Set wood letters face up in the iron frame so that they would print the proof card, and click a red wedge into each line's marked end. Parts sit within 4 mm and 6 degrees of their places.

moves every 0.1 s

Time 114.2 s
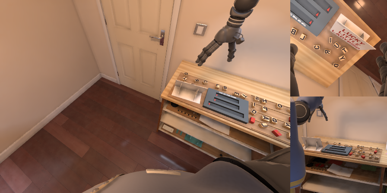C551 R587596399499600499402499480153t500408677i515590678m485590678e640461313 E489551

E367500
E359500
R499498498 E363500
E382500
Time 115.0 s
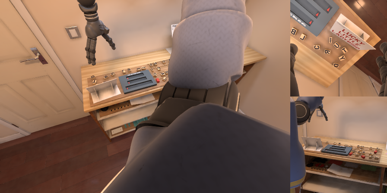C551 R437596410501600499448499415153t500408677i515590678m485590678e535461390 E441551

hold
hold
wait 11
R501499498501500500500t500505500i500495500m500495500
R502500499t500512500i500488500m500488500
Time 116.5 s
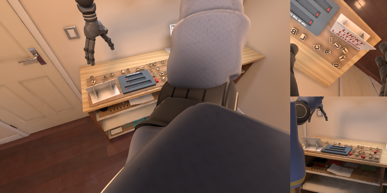C551 R436596409501600500448500414153t500411677i515587679m485587679e534461391 E441551

R505502500501500501500t500511500i500489500m500489500
R508504500t500510499i500490499m500490499
R514507502t500507499i500490499m500490499
R518509504500501500500t500506500i500489500m500489500
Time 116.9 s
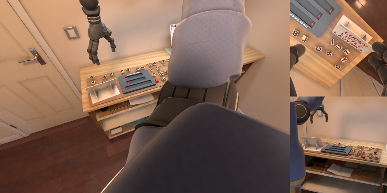C551 R439598410500600500448500414128t500424677i515574678m485574678e538463392 E441551

R523511505t500506500i500488500m500488500
R528512505t500507500i500487500m500487500
R530511506501501500500t500508500i500488500m500488500
R531511507t500508500i500488500m500488500
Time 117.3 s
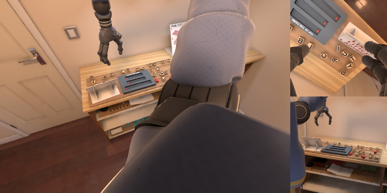C551 R450604413499600500447500415105t500432677i515559678m485559678e548468394 E441551

R532511507500501499500t500508500i500488500m500488500
R532511507500501499500t500509500i500488496m500488496
R531511507t500509500i500488490m500488490
R532511507t500510500i500487483m500487483
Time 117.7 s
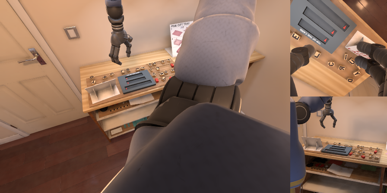C551 R465610417499600500446499416075t500443677i515541671m485541671e560474395 E441551

R532511507500501499500t500509500i500489486m500489486
R532512507t500511493i500491492m500491492
R532512507501501499500t500512489i500497498m500497498
R532511507501501500500t500512485i500497500m500497500e523512497
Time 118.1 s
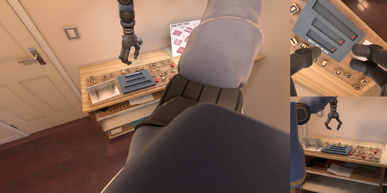C551 R477615421500600500445499416053t500456671i515531660m485531660e572479394 E441551

R532511508t500512488e523509495
R532511507500501499500t500507498i500497499m500497499
R532512507501502499500i500494498m500494498
R531513507t500497501i500500499m500500499
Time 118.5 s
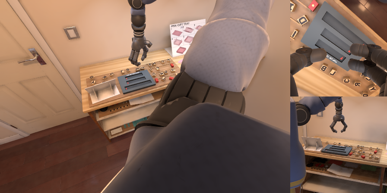C551 R492622425500600500444500417038t500467663i515527659m485527659e582482391 E441551

R532516507t500500496i500501501m500501501
R532519507500501499500t500501495i500503501m500503501
R532522508t500503497
R532525508500501500500t500503499i500500499m500500499
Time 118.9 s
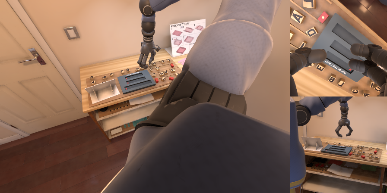C551 R505631429500600499443499418039t500468659i515529660m485529660e589485389 E441551

R532526507501501500500t500502500i500501500m500501500
R532525507501501500500t500501500e506506499
R531523507
R531520507501501500500
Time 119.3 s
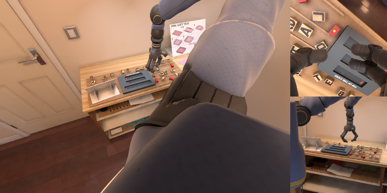C551 R519643432500600499442499419038t500469659i515530660m485530660e593487388 E441551

R532518507
R532518507501501500500
R530518506
R528519506500501500500
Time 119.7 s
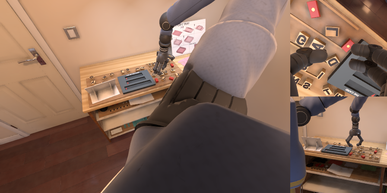C551 R530650435500600500441500419038t500469659i515530660m485530660e596488386 E441551

R523518505
R519518504
R513515503501501499500
R509513501
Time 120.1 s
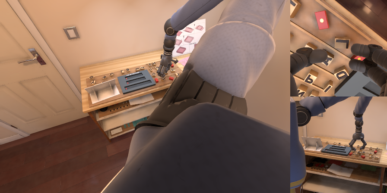C551 R539659438500600500440500420038t500469659i515530660m485530660e596491387 E441551

R505509500
R502506499
hold
R500501498
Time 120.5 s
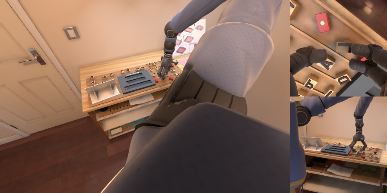C551 R540662438500600500440500420038t500469659i515530660m485530660e596494389 E441551

hold
R500499499
hold
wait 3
R500497498
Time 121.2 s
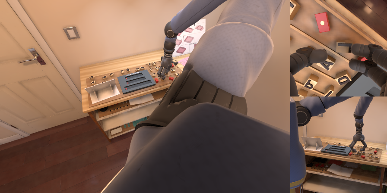C551 R540662438500600500440500420038t500469659i515530660m485530660e596494389 E441551

R499497497
R499497497
hold
hold
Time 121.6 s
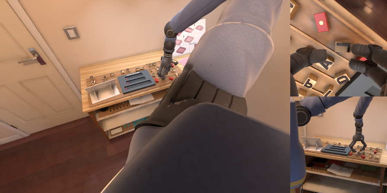C551 R540662437500600500440500420038t500469659i515530660m485530660e596493389 E441551

R500500498
R499503497500499501500
R498508495
R497512494
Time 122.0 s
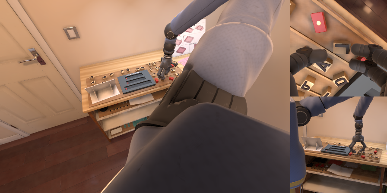C551 R539664437500600500441500420038t500469659i515530660m485530660e597495389 E441551

R497515495
R498514496
R499509498
R500504498
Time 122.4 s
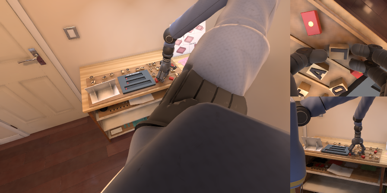C551 R538670436500600500441500420038t500469659i515530660m485530660e596500392 E441551

R500501498
hold
hold
Rt500504500i500496500m500496500
Rt500505500i500495500m500495500
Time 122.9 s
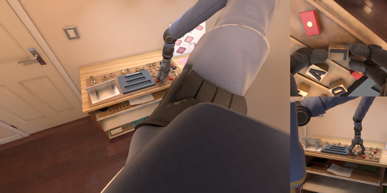C551 R538671435500600500441500420035t500471659i515528660m485528660e596500392 E441551

Ri500495500m500495500
Rt500503500i500495500m500495500
Rt500497500i500501500m500499500
Rt500499499i500499499
Rt500501498i500498499m500499499
Rt500503499i500497499m500497499
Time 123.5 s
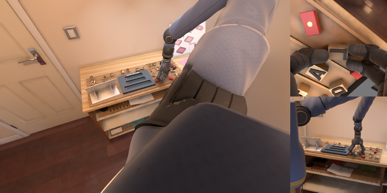C551 R538671435500600500441500420030t500472658i515525660m485525660e596500392 E441551

hold
Ri500497500
hold
R501498499t500503499
R501492499
R500484499500499499500t500504499
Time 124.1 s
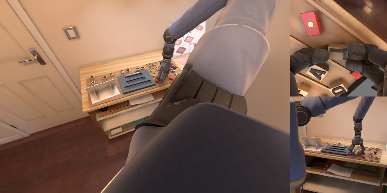C551 R538670435500600500441500420029t500473658i515524660m485524660e596499392 E441551

R497471499500498499500
R491464500500495500500
R477470505500487500500
R461485510500478500500
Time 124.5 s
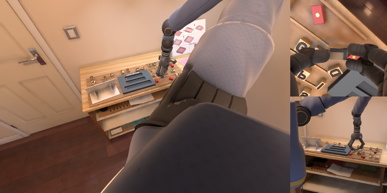C551 R533657437500600500449500414028t500473659i515524660m485524660e595493389 E441551

R449495515500470500500e479524525
R442499516499466499500e476531529
R449499513500470499500
R458498510500475500500
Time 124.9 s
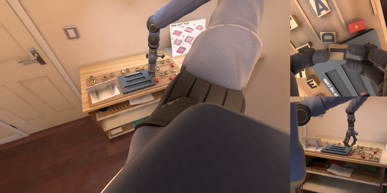C551 R512657443501600499491499400028t500473659i515524660m485524660e587503399 E441551

R464497508501479501500e491532517
R467498507501481501500e491537517
R471500507501483500500e489531515
R476501507501486500500e489529513
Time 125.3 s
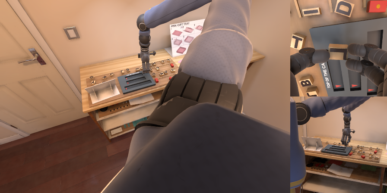C551 R499656447500600500518500402028t500473659i515524660m485524660e582515406 E441551

R478501505500488500500e493529511
R480503504500489500500e492530511
R487510502501492500500e490521509
R494516500501496500500e489512507
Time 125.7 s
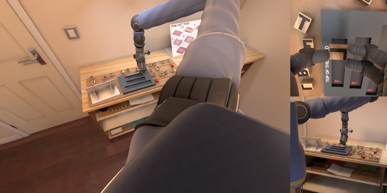C551 R489660449501600500536499407028t500473659i515524660m485524660e578524410 E441551

R498514499e493505504
R499509498e495506503
Re499504501
R501499499500500501500
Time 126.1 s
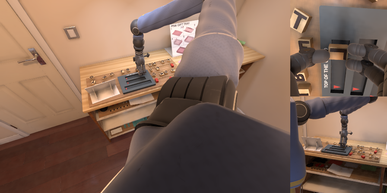C551 R489664449501600500537500407028t500473659i515524660m485524660e576526411 E441551

hold
hold
R500498498
R502498496
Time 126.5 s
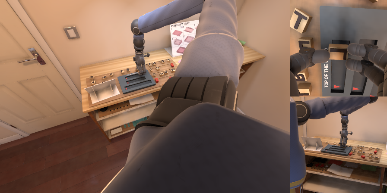C551 R489664450500600500537500407028t500473659i515524660m485524660e577526411 E441551

R504499495
R505500497
R505501499
R503501499
